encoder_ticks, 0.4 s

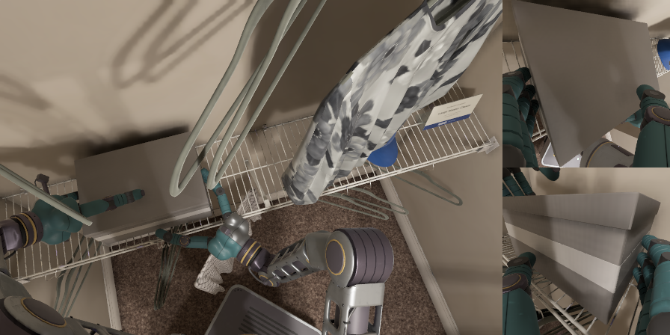R joints -30 66 3 127 133 77 -107, 410 453 1107, 13 99 0, 99 -13 3, 202, tips 0 -119 232, 37 117 234, 0 117 235, -37 116 234. L joints 89 -6 3 122 47 63 11, 294 639 1209, 66 -17 -73, 40 -75 53, 202, tips 0 119 232, 37 -117 235, 0 -117 235, -37 -117 235. Torso joints 157. Camera 226 104 2308, 31 18 -93, 48 -88 -1
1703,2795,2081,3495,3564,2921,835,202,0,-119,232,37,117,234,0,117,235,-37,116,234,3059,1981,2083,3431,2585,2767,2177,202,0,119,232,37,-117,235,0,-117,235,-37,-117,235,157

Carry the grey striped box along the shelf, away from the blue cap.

1707,2793,2076,3483,3529,2904,861,192,0,-119,232,37,104,239,0,110,237,-37,114,235,3060,1999,2078,3418,2589,2795,2167,191,0,120,232,37,-111,237,0,-107,238,-37,-105,239,157
